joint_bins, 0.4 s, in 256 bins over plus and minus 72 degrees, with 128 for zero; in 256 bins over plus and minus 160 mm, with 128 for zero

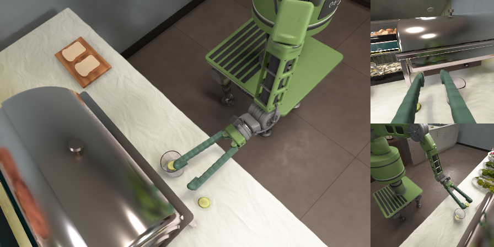R joints 65 83 78 -143 64 -12, 275 -837 129, -14 -98 -17, -99 14 0, 60. Torso joints 97. Camera 507 -902 927, -41 21 -89, 66 74 -14

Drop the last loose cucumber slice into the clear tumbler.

127 126 123 124 98 123 110 128
